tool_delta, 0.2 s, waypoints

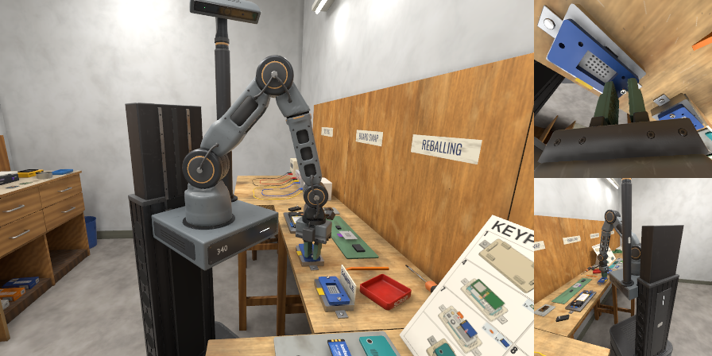R 144 392 709, 1 100 0, 85 -1 -52, 17. Base. Camera 434, 0 22 98, 100 -1 0

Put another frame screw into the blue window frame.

R516491487500500485500 B500500500
